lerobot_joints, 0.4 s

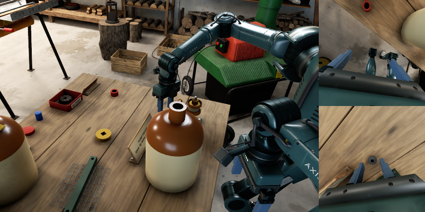R joints 95 55 -112 93 -89 72 -92, 483 -315 48, 1 -1 -100, -77 -64 0, 45. L joints 96 56 -83 125 100 -98 70, 358 201 200, 0 0 -100, 0 -100 0, 110. Torso joints 326. Base. Camera 589 525 665, -8 -81 -58, -100 6 4
{"right_j1.pos": 94.5, "right_j2.pos": 54.8, "right_j3.pos": -111.7, "right_j4.pos": 93.3, "right_j5.pos": -88.9, "right_j6.pos": 71.9, "right_j7.pos": -92.1, "right_grip.pos": 41, "left_j1.pos": 96.5, "left_j2.pos": 55.8, "left_j3.pos": -83.4, "left_j4.pos": 125.2, "left_j5.pos": 100.0, "left_j6.pos": -97.6, "left_j7.pos": 70.4, "left_grip.pos": 100, "t1.pos": 325.9, "forward.pos": 0.0, "left.pos": 0.0, "turn_left.pos": 0.0}

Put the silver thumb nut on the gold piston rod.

{"right_j1.pos": 93.6, "right_j2.pos": 54.7, "right_j3.pos": -111.9, "right_j4.pos": 93.2, "right_j5.pos": -89.5, "right_j6.pos": 71.0, "right_j7.pos": -91.9, "right_grip.pos": 37, "left_j1.pos": 96.5, "left_j2.pos": 55.8, "left_j3.pos": -83.4, "left_j4.pos": 125.2, "left_j5.pos": 100.0, "left_j6.pos": -97.6, "left_j7.pos": 70.4, "left_grip.pos": 100, "t1.pos": 325.9, "forward.pos": 0.0, "left.pos": 0.0, "turn_left.pos": 0.0}
